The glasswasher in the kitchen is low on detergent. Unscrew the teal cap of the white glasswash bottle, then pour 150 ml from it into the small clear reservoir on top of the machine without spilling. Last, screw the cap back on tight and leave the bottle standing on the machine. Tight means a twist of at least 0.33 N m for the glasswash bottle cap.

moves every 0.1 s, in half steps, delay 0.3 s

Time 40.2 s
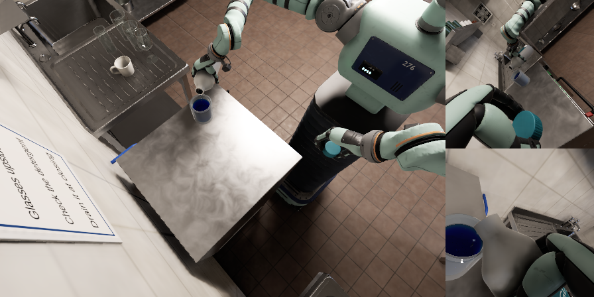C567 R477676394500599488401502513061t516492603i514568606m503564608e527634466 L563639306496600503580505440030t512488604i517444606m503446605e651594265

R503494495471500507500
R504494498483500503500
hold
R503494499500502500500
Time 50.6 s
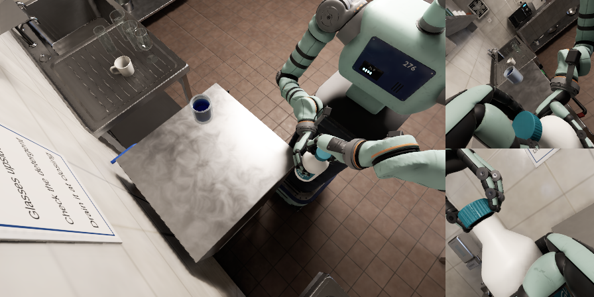C567 R563669303545513412411500455063t514490603i513568606m502563608e563704415 L560646306506600508579500439030t510488604i517444606m503446605e644598265

hold
hold
hold
L501496503501500498500
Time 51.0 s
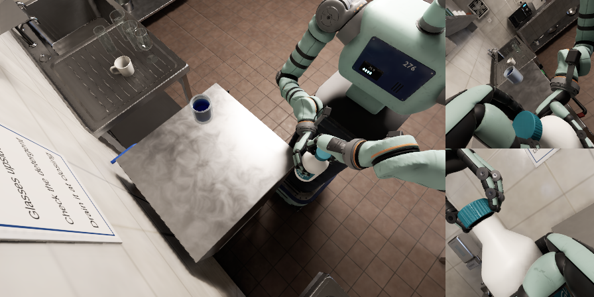C567 R563669303545513412411500455063t514490603i513568606m502563608e563704415 L560646306506600508579500439030t511488604i517444606m503446605e644598265

L499498502505500496500
L502500501
L502502501
L502504504t505469492
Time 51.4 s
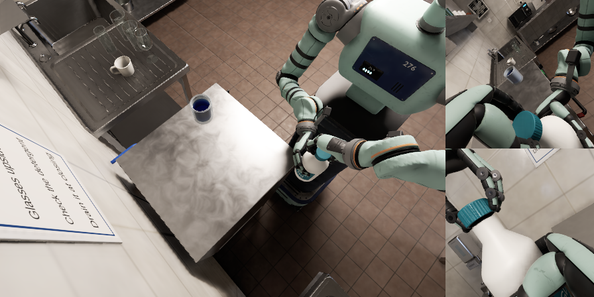C567 R563669303545513412411500455063t514490603i513568606m502563608e563704415 L560646306506599508579500439030t511488604i517444606m503446605e644598265

Rt498533503 L502504504
L503504502
L503504502
hold
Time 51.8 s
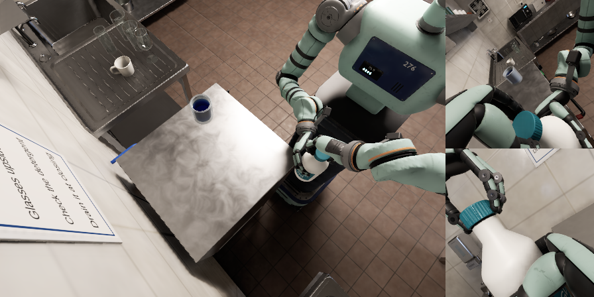C567 R563669303545513412411500455063t514490603i513568606m502563608e563704415 L560647306508599510579500439031t511488604i517444606m503446605e643599265

hold
hold
L502502504
L502506504
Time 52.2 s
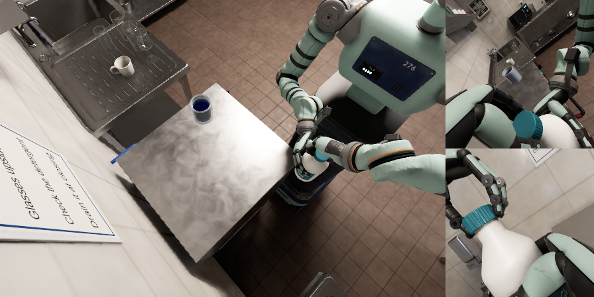C567 R563669303545513412411500455063t514490603i513568606m502563608e563704415 L560648306508599510579500439030t513488605i517444606m503446605e643599265

L502506504
L502504504500504500500
L502500504502524501500
L502498504503546502500
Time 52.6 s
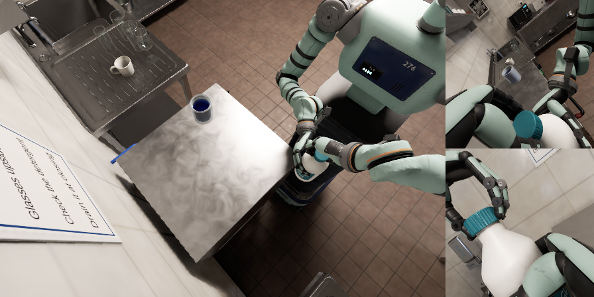C567 R563669303545513412411500455063t514490603i513568606m502563608e563704415 L560649306508599510579500439030t513488605i517444606m503446605e643600264

L503498502503566502500
L503498502504584505500
L503498502506596506500t501469492
L503498502506602506500
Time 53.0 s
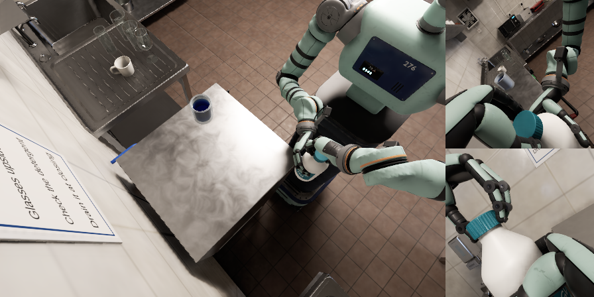C567 R563669303545513411411500455063t514490603i513568606m502563608e563704415 L561650306509599510567501426030t514488605i517444606m503446605e640603264

L503498502506602506500
L503498502504604505500
L504498501503604507500
L503498499503604507500
